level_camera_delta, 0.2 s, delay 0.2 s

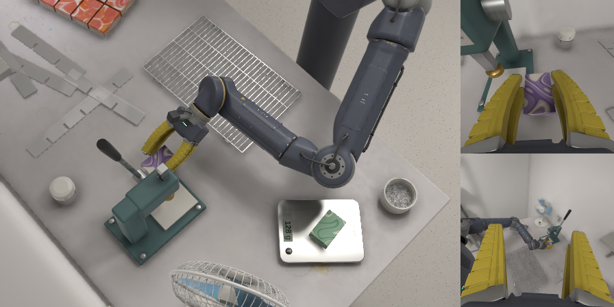R -44 840 1011, 22 28 -94, -97 -3 -23, 110. L -149 1406 584, -65 45 -61, -68 0 73, 53. Camera 1488, 3 92 40, 100 -3 0

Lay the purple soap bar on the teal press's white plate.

R500500500500500500500 L571501458500499500490
